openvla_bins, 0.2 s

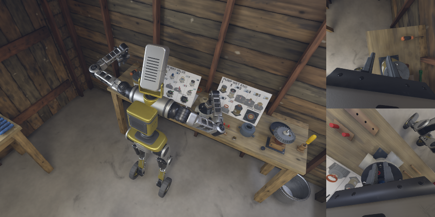R 390 32 1647, -2 67 74, -91 30 -29, 17. L -365 -395 1734, -27 40 87, 75 -48 45, 32. Base. Camera 1352, 2 -67 -75

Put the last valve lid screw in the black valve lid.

132 122 115 128 118 117 51 128 128 128 128 128 128 74 128 128 128
